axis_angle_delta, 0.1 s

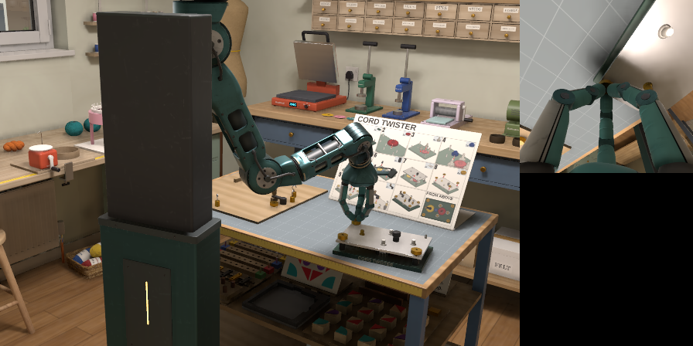R 411 -291 69, -1 0 -100, -100 0 1, 5, tips 0 -11 152, 9 5 152, -9 5 152. Base. Camera -1104 -643 651, 88 37 -29, 40 -92 2

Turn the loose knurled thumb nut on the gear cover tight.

position: 0.1 0.0 -0.3; rotation: -0.02 0.00 -1.00 26.0; gripper: 0.6; thumb: 0.0 0.0 0.1; index: 0.1 0.0 0.0; middle: 0.0 0.0 0.0
base: 0.0 0.0 0.0
